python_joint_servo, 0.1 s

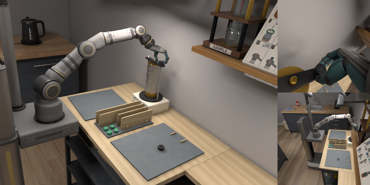R joints -12 47 -28 38 -12 60 60, 694 -74 1170, 27 -3 -96, 56 -81 18, 26, tips 8 18 104, 20 56 105, 5 56 105. Torso joints 579. Base. Camera -255 -1155 1663, 54 72 -44, 82 -56 8
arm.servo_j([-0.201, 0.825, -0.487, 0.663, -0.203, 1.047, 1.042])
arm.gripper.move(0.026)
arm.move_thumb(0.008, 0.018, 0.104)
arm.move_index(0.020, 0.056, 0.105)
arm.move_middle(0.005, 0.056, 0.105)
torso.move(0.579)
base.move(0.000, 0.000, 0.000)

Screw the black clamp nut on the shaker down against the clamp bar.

arm.servo_j([-0.183, 0.901, -0.503, 0.518, -0.195, 1.167, 1.123])
arm.gripper.move(0.010)
arm.move_thumb(0.015, 0.032, 0.101)
arm.move_index(0.019, 0.050, 0.103)
arm.move_middle(0.005, 0.050, 0.103)
